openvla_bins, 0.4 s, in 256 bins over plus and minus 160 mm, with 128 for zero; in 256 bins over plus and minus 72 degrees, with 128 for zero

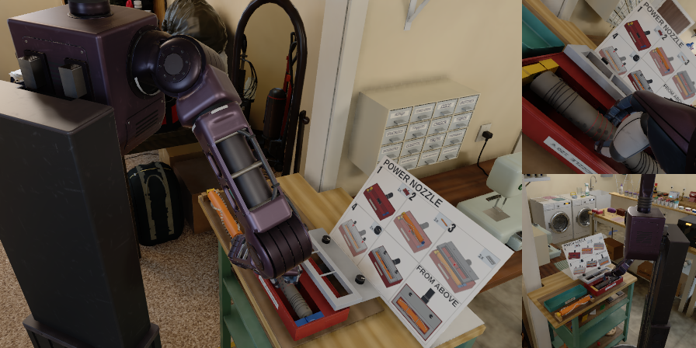R 59 274 1037, 7 80 60, 90 -31 31, 26, tips 12 21 105, 19 59 105, 5 59 105, -8 34 53, -18 34 47. Base. Camera 854, 4 -83 -56

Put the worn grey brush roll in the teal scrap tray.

129 93 108 133 135 120 36 125 111 140 129 138 133 128 136 133 128 128 126 128 128 127 128 128 128
